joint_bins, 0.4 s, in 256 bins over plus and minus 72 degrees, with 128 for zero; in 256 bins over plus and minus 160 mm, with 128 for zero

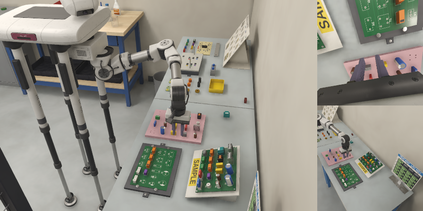R joints -21 106 97 98 75 81 15, 700 -246 70, 0 0 -100, -100 0 0, 27. Torso joints 629. Base. Camera 885 -1240 952, -22 78 -58, 97 24 -4

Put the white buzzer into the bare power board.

108 126 129 125 130 128 151 63 128 128 128 128
